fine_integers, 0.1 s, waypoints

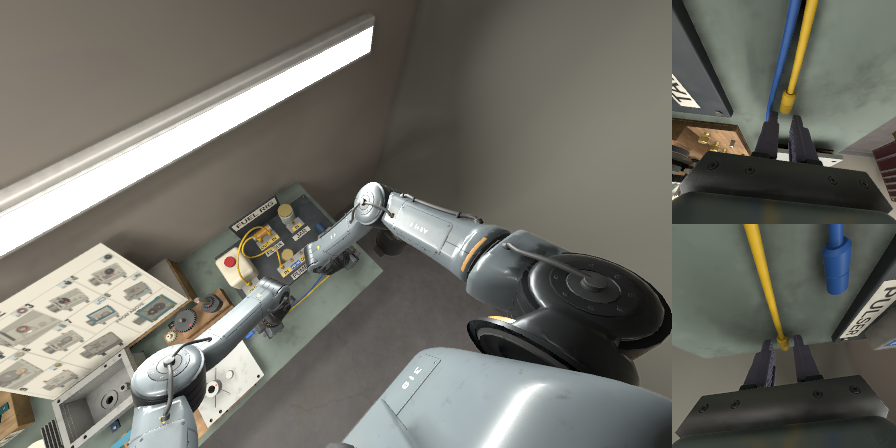R 366 -284 9, 4 -60 -80, 100 6 0, 28. L 367 164 9, 4 47 -88, -100 8 0, 19. Base. Camera 205 -40 920, 31 -27 -91, -67 -75 0
36610,-28399,928,17867,18977,-5986,2781,36750,16362,896,-18545,20206,4717,1884,0,0,0

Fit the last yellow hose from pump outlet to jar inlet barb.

36631,-28433,1006,17971,18988,-5828,2781,37007,14928,894,-18543,20233,4678,1994,11,40,-5
